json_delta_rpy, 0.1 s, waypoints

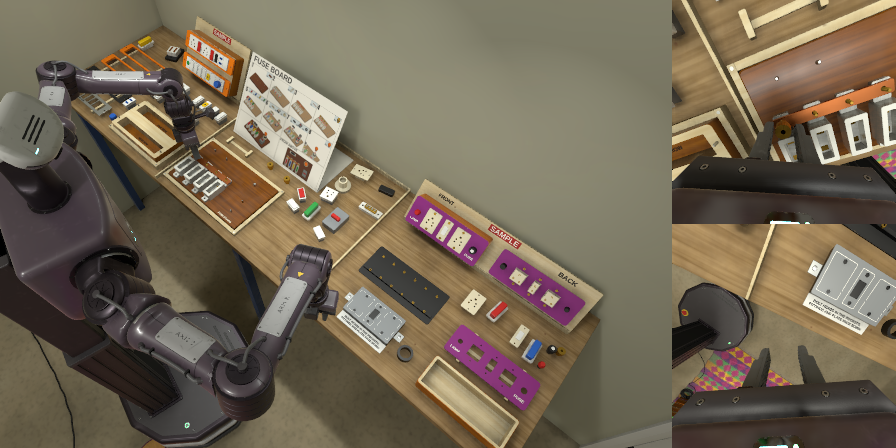R 423 -337 133, 0 0 -100, 71 -71 0, 37. L 412 408 60, 0 -1 -100, -20 -98 1, 28. Base. Camera 215 -730 1270, 30 44 -85, 83 -56 0

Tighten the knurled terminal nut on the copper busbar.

{"right": {"position": {"x": -0.3, "y": -0.6, "z": 0.0}, "rotation": {"roll": -0.1, "pitch": 0.2, "yaw": -0.3}}, "left": {"position": {"x": -0.4, "y": -0.1, "z": -0.4}, "rotation": {"roll": 0.0, "pitch": 0.1, "yaw": 30.0}}, "base": {"forward": 0.0, "left": 0.4, "turn_left": 0.0}}
